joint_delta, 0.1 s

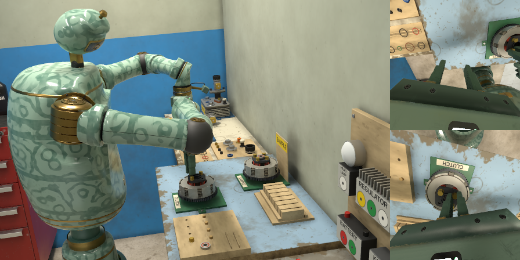R joints 84 11 -92 104 112 -108 -76, 373 17 948, 0 0 -100, -41 91 0, 11. L joints 102 55 -93 125 129 -109 85, 388 221 1045, 0 0 -100, -34 -94 0, 45. Torso joints 354. Base. Camera 242 -1300 1519, 11 94 -31, 99 -14 -7

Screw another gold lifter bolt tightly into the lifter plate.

R537497462502502550773496 B500500500
